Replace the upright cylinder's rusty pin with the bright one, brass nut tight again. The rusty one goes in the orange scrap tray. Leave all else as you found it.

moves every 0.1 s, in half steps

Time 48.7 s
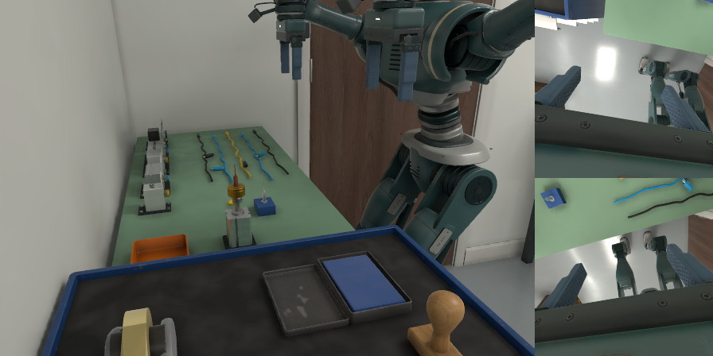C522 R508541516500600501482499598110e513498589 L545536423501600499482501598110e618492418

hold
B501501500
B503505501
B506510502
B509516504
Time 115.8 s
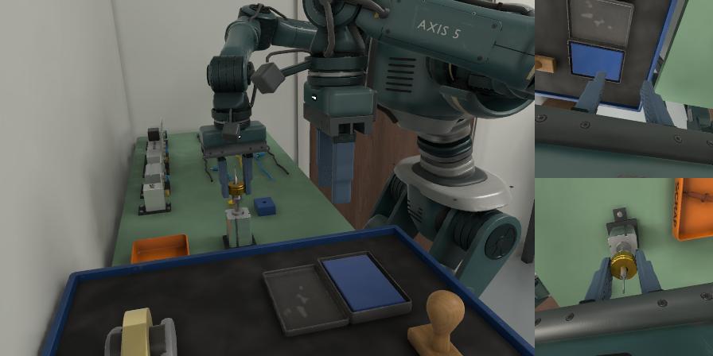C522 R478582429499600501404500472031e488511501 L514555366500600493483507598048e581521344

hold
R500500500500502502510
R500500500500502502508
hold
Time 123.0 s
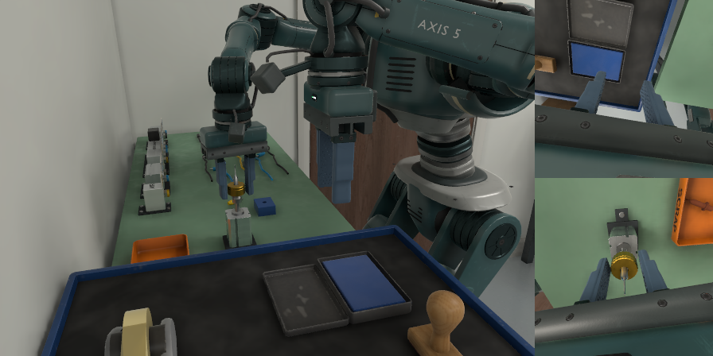C522 R478582429498600501407499463039e488510501 L514555366500600493483507598048e582521344

R500500500502390500500
R500500500502384500500
R500500500502384500500
R500500500500384500500
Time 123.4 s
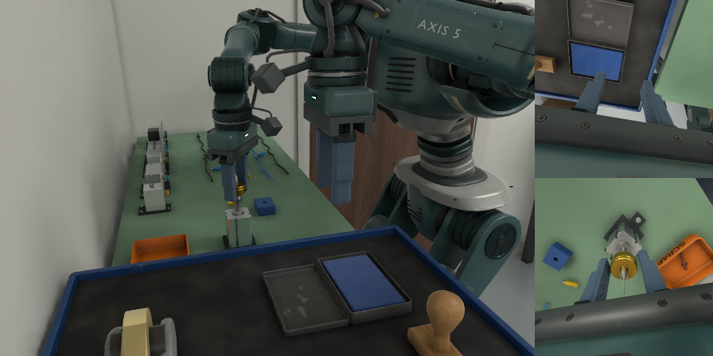C522 R478582429499600501472501404039e488513501 L514555366500600493483507598048e582521344

R500500500500382500500
R500500500502382500500
R500500500502384500500
R500500500502384500500
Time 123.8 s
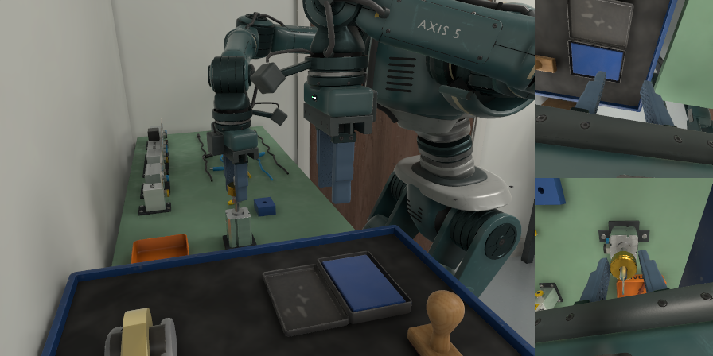C522 R478582429498600501552502415039e487515501 L514555366500600493483507598048e582521344

R500500500500382500500
R500500500500382500500
R500500500502384500500
R500500500502384500500
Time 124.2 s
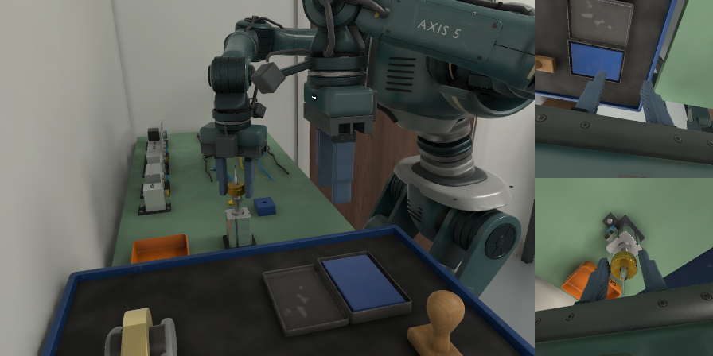C522 R478582429498600501598502482039e487517502 L514555366500600493483507598048e582521344

R500500500502384500500
R498500500500382500500
R500500500500382498500
R500500500501384498500
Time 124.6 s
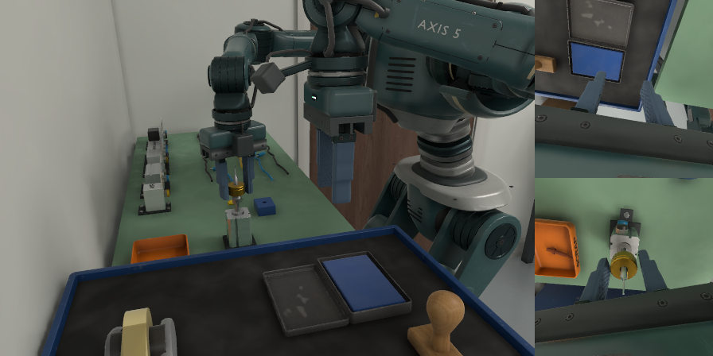C522 R478582429499600501579500561039e487519502 L514555366500600493483507598048e582521344

R500500500502384500500
R500500500500382500500
R500500500500382500500
R500500500502384500500
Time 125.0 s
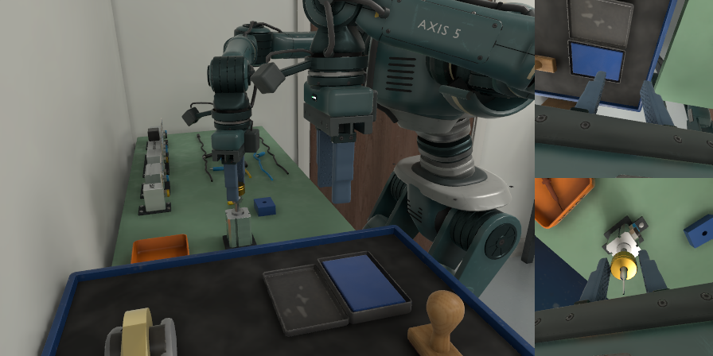C522 R478582429499600501518499598039e486520503 L514555366500600493483507598048e582521344

R500500500502384500500
R500500500500386500500
R500500500500420500500
R500500500500464500500
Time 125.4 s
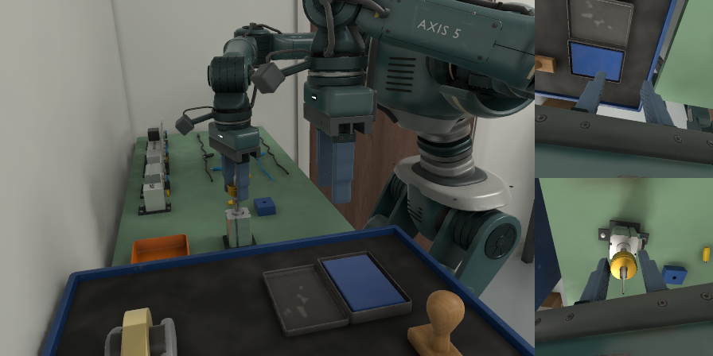C522 R478582429499600501445499583039e486521503 L514555366500600493483507598048e582521344

hold
R500500500500500500460
hold
hold
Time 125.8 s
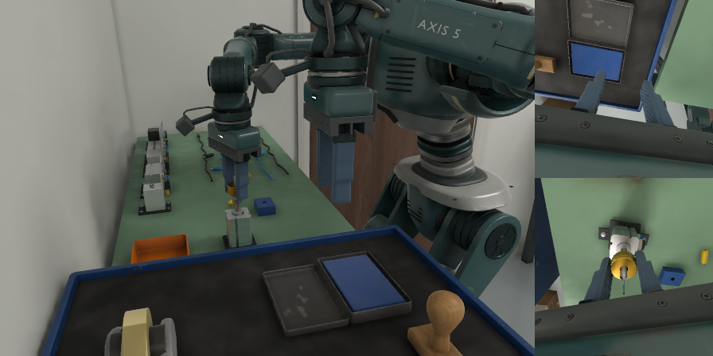C522 R478582429499600501444499583031e486521503 L514555366500600493483507598048e582521344

hold
R500500500500504500500
R500500500500538500500
R500500500500582500500e501488498
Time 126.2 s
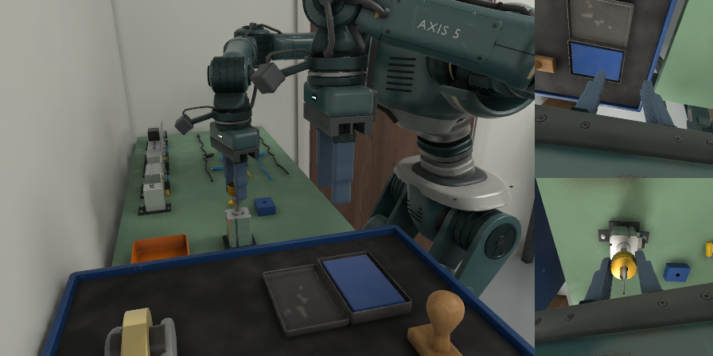C522 R478582429499600501460499591031e486521502 L514555366500600493483507598048e582521344

R500502500500610500500
R500502500500616500500
R500502500498616500500
R500502500499618502500
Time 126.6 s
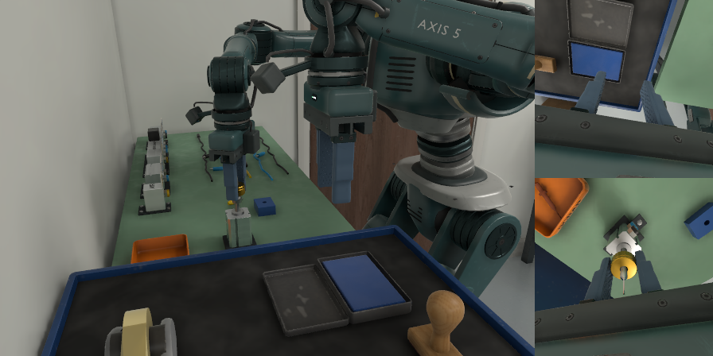C522 R478582429499600501540499592031e487519502 L514555366500600493483507598048e582521344

R500502500499618502500
R500502500498618500500
R500502500498616500500
R500502500498616500500
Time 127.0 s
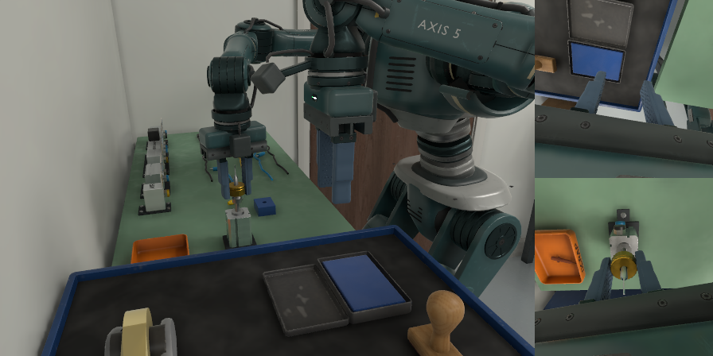C522 R478582429499600502595500532031e487518502 L514555366500600493483507598048e582521344

R500502500499618502500
R500502500499618502500
R500502500499616502500
R500502500499616502500
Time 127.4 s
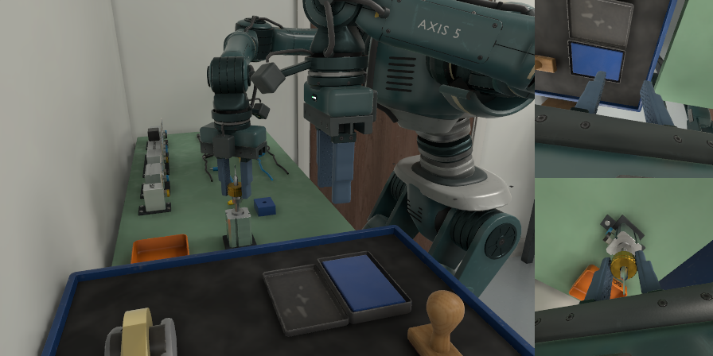C522 R478582429499600501587501451031e487517502 L514555366500600493483507598048e582521344

R500502500500618502500
R500502500500618500500
R500502500500618502500
R500502500500616502500e504486499
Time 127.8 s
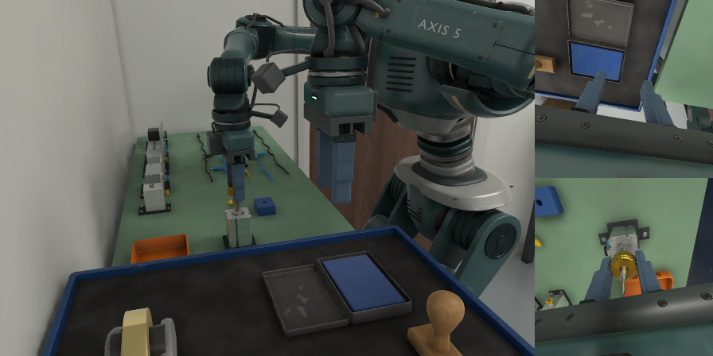C522 R478582429499600501522501402031e487516502 L514555366500600493483507598048e582521344

R500502500498616500500
R500502500498618500500
R500502500498618500500
R500502500498616500500
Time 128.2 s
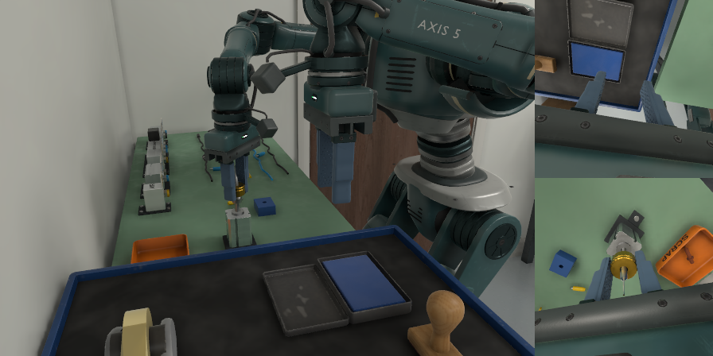C522 R478582429499600501442501418031e488513501 L514555366500600493483507598048e582521344

R500502500499616502500
R500502500499614502500
R500502500498580500500
R500500500500536500500
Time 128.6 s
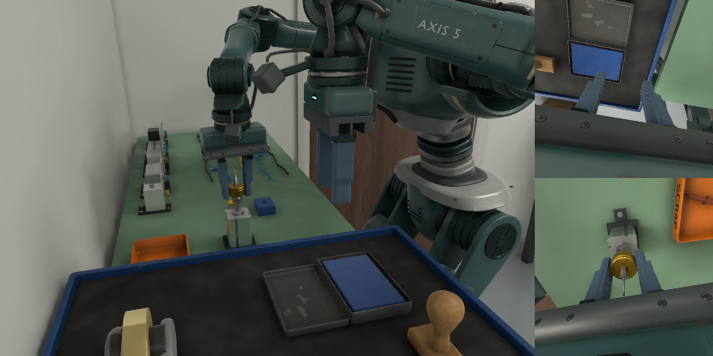C522 R478582429499600501404499471031e488512501 L514555366500600493483507598048e581521344

hold
hold
R500500500500500500510
R500500500500500500508
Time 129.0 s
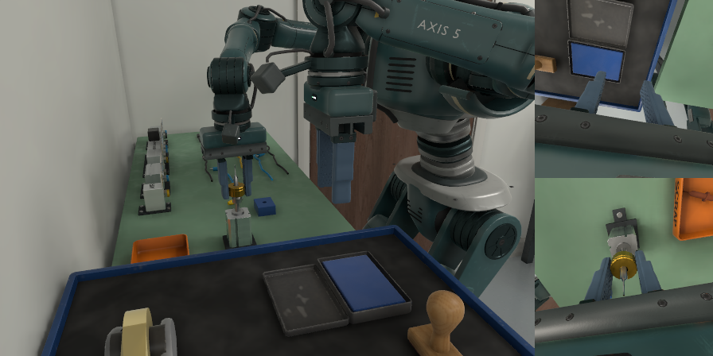C522 R478582429499600501404499472035e488511501 L514555366500600493483507598048e581521344

hold
hold
R500500500500496502500
R500500500500464500500
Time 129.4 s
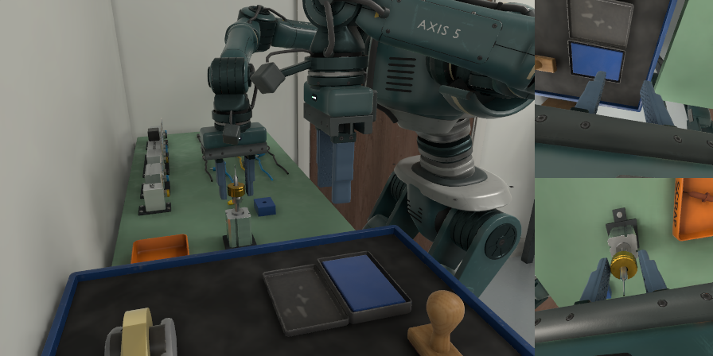C522 R478582429498600501405499469039e488511501 L514555366500600493483507598048e581521344

R500500500500422500500
R500500500500398500500
R500500500500392500500
R500500500502390500500
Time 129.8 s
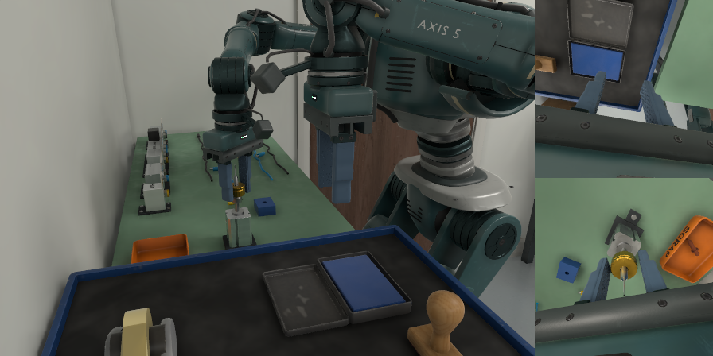C522 R478582429499600501448500414039e488513501 L514555366500600493483507598048e581521344

R500500500502390500500
R500500500502390500500
R500500498500390500500
R500500500500390500500
